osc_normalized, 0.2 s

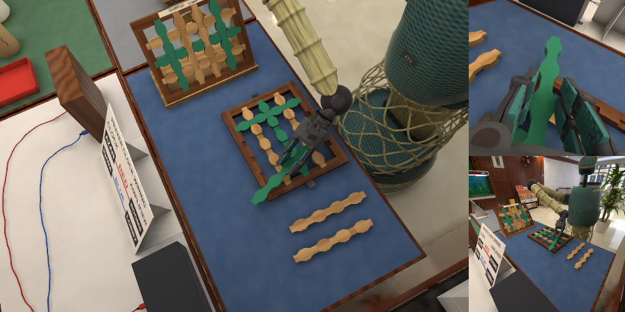R 713 105 94, 79 26 -56, 29 -96 -3, 33. Camera 978 395 1036, -13 -39 -91, -88 47 -7

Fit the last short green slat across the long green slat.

[-0.270, -0.093, -0.050, 0.021, 0.003, -0.278, 0.58]
